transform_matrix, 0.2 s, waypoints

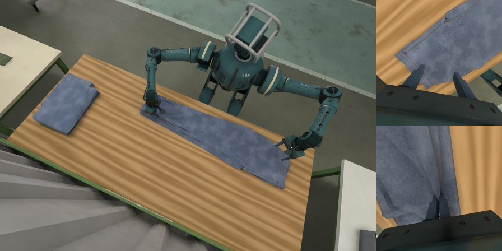R 467 -384 28, 0 -1 -100, 100 -8 0, 4. L 449 398 181, 9 -11 -99, -77 -64 0, 70. Base. Camera 909 -45 1112, -38 -8 -92, -39 92 8
right matrix: 0.084 0.996 -0.005 0.467 0.996 -0.084 -0.008 -0.384 -0.008 -0.004 -1.000 0.028; gripper: 0.004
left matrix: 0.634 -0.769 0.086 0.449 -0.761 -0.640 -0.107 0.398 0.137 0.002 -0.991 0.181; gripper: 0.070
base: 0.000 0.000 0.000

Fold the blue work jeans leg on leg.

right matrix: 0.083 0.997 -0.003 0.468 0.996 -0.083 -0.009 -0.384 -0.010 -0.002 -1.000 0.028; gripper: 0.002
